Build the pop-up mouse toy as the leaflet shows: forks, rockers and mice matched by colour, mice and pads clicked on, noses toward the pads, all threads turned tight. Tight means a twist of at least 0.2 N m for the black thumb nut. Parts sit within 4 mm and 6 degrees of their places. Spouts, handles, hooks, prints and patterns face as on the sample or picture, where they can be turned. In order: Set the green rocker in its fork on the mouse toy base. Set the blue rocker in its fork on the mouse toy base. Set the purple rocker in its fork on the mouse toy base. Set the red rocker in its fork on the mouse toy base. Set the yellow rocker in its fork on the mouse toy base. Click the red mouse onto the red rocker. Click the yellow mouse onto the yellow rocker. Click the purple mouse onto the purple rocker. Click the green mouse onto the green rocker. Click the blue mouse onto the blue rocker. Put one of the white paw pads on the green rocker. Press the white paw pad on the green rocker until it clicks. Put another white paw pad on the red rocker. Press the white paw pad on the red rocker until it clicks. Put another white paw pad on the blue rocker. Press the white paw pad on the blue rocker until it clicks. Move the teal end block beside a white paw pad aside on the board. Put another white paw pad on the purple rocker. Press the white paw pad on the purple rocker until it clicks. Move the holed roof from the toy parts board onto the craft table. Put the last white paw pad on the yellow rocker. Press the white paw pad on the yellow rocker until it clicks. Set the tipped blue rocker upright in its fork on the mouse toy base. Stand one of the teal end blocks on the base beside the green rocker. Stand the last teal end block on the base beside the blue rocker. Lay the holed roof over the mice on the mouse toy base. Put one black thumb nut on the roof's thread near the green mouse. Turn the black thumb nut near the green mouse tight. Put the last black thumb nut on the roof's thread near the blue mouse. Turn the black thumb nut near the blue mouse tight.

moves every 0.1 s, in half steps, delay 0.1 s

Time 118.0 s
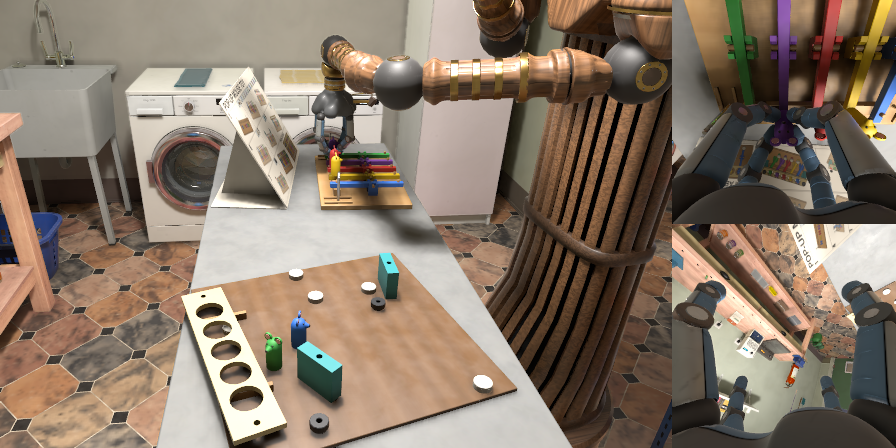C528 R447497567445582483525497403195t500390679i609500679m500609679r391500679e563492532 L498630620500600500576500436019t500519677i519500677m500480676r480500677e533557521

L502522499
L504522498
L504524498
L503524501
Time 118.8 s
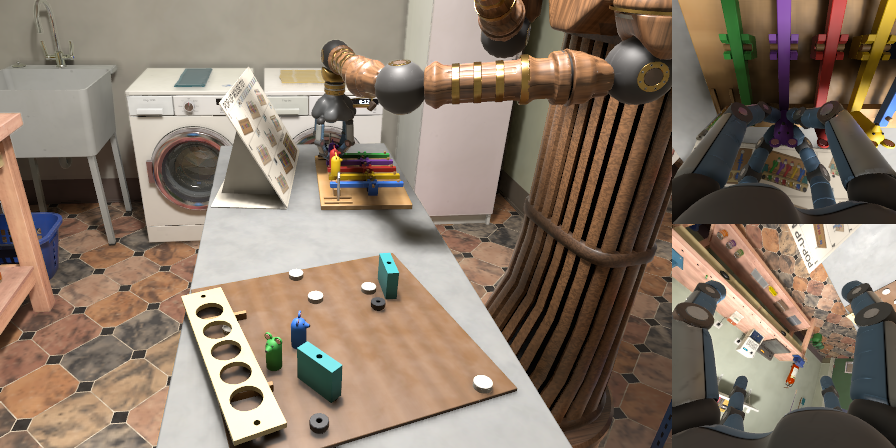C528 R447497567445582483525497403195t500390679i609500679m500609679r391500679e562492532 L498632620500600501576501435019t500519676i519499676m499480676r480500676e533559522

L504500500t500482489i472500482m500528482r528500482e499494498
L504498500500502500500t500494497i490500495m500510495r510500495
Lt500501500i501500500m500499500r500500499
Lr499500500
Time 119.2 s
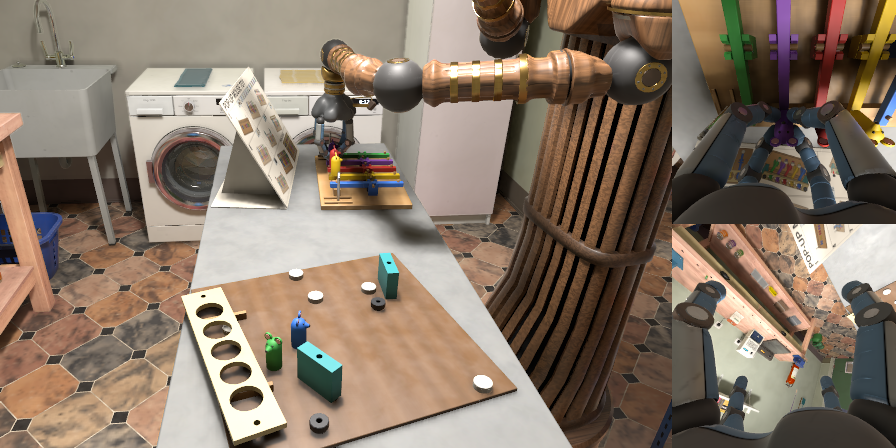C528 R446497567445582483525497403195t500390679i609500679m500609679r391500679e562492533 L498632620500600500576500435020t500520677i520500677m499480677r480500677e533558521

Lt500501499i501500499m500499499r499500499
Lt500502499i501500499m500499499r499500499
Li502500499m500499499
Li502500500r499500500
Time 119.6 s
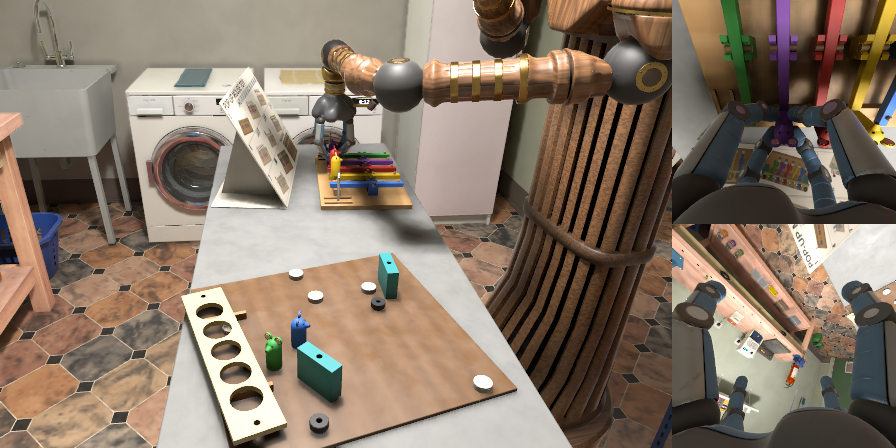C528 R447497567445582483525497403195t500390679i609500679m500609679r391500679e563492533 L498632620500600500576500435026t500522676i522499676m499477676r477500676e533558521

L502494499i501500500m501499500
L502474499
L503450496
L503430492500498500500t500501501i502500501m500499501r499500501
L501422484t500505502i505500502m500496502r496500502e494456487
